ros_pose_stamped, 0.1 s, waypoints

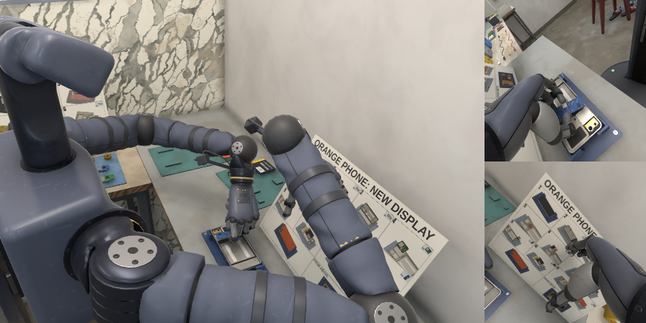R 476 -181 237, 0 0 -100, 100 0 0, 96, tips 15 -12 123, 21 106 124, 4 106 125, -13 107 122, -28 104 102. L 405 -9 49, -14 9 -99, 49 87 1, 10, tips 18 -29 107, 18 -63 108, 6 -44 65, -10 -41 59, -22 -41 53. Base. Camera -48 -591 749, 54 65 -54, 78 -63 2
right_pose: {position: {x: 0.4758, y: -0.1808, z: 0.2372}, orientation: {x: -0.707, y: -0.707, z: 0.000, w: 0.000}}
right_gripper: {position: 0.0960}
right_thumb: {thumb_x: 0.0149, thumb_y: -0.0120, thumb_z: 0.1231}
right_index: {index_x: 0.0211, index_y: 0.1056, index_z: 0.1242}
right_middle: {middle_x: 0.0039, middle_y: 0.1063, middle_z: 0.1253}
right_ring: {ring_x: -0.0126, ring_y: 0.1067, ring_z: 0.1216}
right_little: {little_x: -0.0282, little_y: 0.1044, little_z: 0.1022}
left_pose: {position: {x: 0.4046, y: -0.0093, z: 0.0494}, orientation: {x: -0.250, y: -0.964, z: -0.025, w: 0.080}}
left_gripper: {position: 0.0097}
left_thumb: {thumb_x: 0.0179, thumb_y: -0.0292, thumb_z: 0.1067}
left_index: {index_x: 0.0179, index_y: -0.0634, index_z: 0.1082}
left_middle: {middle_x: 0.0064, middle_y: -0.0444, middle_z: 0.0653}
left_ring: {ring_x: -0.0098, ring_y: -0.0415, ring_z: 0.0586}
left_little: {little_x: -0.0217, little_y: -0.0413, little_z: 0.0530}
base: {forward: 0.0000, left: 0.0000, turn_left: 0.000}

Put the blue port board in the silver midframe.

right_pose: {position: {x: 0.4757, y: -0.1810, z: 0.2371}, orientation: {x: -0.707, y: -0.707, z: 0.000, w: 0.000}}
left_pose: {position: {x: 0.3889, y: -0.0817, z: 0.0436}, orientation: {x: -0.146, y: -0.985, z: -0.012, w: 0.087}}
left_gripper: {position: 0.0000}
left_thumb: {thumb_x: 0.0177, thumb_y: -0.0314, thumb_z: 0.1051}
left_index: {index_x: 0.0183, index_y: -0.0599, index_z: 0.1067}
left_middle: {middle_x: 0.0064, middle_y: -0.0444, middle_z: 0.0652}
left_ring: {ring_x: -0.0099, ring_y: -0.0416, ring_z: 0.0585}
left_little: {little_x: -0.0211, little_y: -0.0405, little_z: 0.0538}
base: {forward: 0.0001, left: 0.0000, turn_left: 0.000}
